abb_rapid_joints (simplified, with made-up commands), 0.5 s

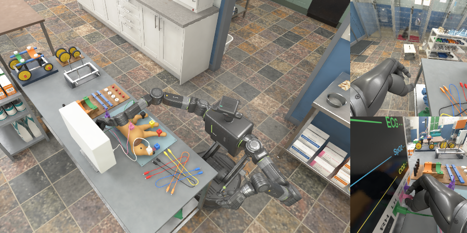R joints 118 53 -106 63 -134 64 -55, 723 -564 139, 69 -7 -72, -1 -100 9, 0, tips 10 37 123, 16 58 125, 7 45 62, -10 43 56, -22 42 51. L joints 89 75 -36 113 89 -78 71, 500 301 252, 23 -62 -75, -94 -34 -1, 9, tips 15 -30 124, 15 -64 125, 6 -43 74, -10 -40 66, -22 -39 60. Torso joints 151. Base. Camera 1024 460 1446, -46 -45 -76, -74 67 5
T_ROB_R: MoveAbsJ [118.2,52.8,-106.5,62.6,-133.6,64.4,-55.0], v10, fine, tool0;
T_ROB_R: g_MoveTo 0.0;
T_ROB_R: Set_thumb [10.5,37.2,122.6];
T_ROB_R: Set_index [16.3,58.3,125.0];
T_ROB_R: Set_middle [6.5,44.7,62.5];
T_ROB_R: Set_ring [-10.1,43.0,56.0];
T_ROB_R: Set_little [-21.8,41.6,51.0];
T_ROB_L: MoveAbsJ [89.2,75.1,-35.9,112.8,88.6,-77.6,71.5], v10, fine, tool0;
T_ROB_L: g_MoveTo 9.1;
T_ROB_L: Set_thumb [15.0,-29.6,124.5];
T_ROB_L: Set_index [15.2,-64.0,125.3];
T_ROB_L: Set_middle [6.2,-43.3,74.4];
T_ROB_L: Set_ring [-9.8,-40.0,66.1];
T_ROB_L: Set_little [-21.5,-39.0,59.9];
Set_torso [151.0];
Set_base [0.0,0.0,0.0];

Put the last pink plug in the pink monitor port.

T_ROB_R: MoveAbsJ [117.5,50.9,-106.2,60.1,-132.9,63.3,-55.8], v20, fine, tool0;
T_ROB_R: Set_thumb [19.2,60.2,113.5];
T_ROB_R: Set_index [20.9,32.2,113.1];
T_ROB_R: Set_middle [6.4,44.2,62.9];
T_ROB_R: Set_ring [-10.0,42.6,55.9];
T_ROB_R: Set_little [-21.5,41.6,51.0];
T_ROB_L: MoveAbsJ [89.3,74.9,-36.0,112.6,88.5,-77.7,71.4], v10, fine, tool0;
T_ROB_L: g_MoveTo 9.6;
T_ROB_L: Set_thumb [15.3,-29.0,124.7];
T_ROB_L: Set_index [15.3,-64.9,125.4];
T_ROB_L: Set_middle [6.2,-43.3,74.5];
T_ROB_L: Set_ring [-9.9,-40.1,66.4];
T_ROB_L: Set_little [-21.3,-39.0,60.2];
Set_base [-0.1,0.0,0.0];
